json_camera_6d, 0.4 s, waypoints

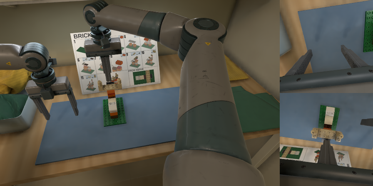R -134 -65 716, 1 74 67, -98 13 -13, 0. L -314 85 678, 1 75 67, 98 -14 15, 100. Camera 585, -1 -74 -67
{"right": {"position": [-0.134, -0.065, 0.716], "rotation": [0.189, 0.655, -0.731, -0.982, 0.135, -0.133], "gripper": 0.000}, "left": {"position": [-0.314, 0.085, 0.678], "rotation": [-0.200, -0.652, 0.731, 0.980, -0.137, 0.145], "gripper": 0.100}}

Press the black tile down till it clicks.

{"right": {"position": [-0.133, -0.054, 0.727], "rotation": [0.189, 0.658, -0.729, -0.982, 0.132, -0.136], "gripper": 0.000}, "left": {"position": [-0.314, 0.085, 0.678], "rotation": [-0.200, -0.652, 0.731, 0.980, -0.137, 0.146], "gripper": 0.100}}
